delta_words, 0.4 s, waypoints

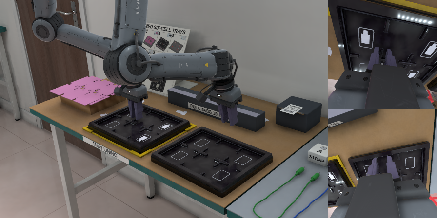R 172 631 1235, 15 98 14, 67 0 -74, 24. L -151 700 1451, 0 100 0, 71 0 -71, 19. Base. Camera 732, -3 42 90, 100 7 0

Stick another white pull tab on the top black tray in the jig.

R right 24 up 6 away 26 cw 16 open 3 L left 30 up 34 away 29 tipaway 2 tipright 2 open 16
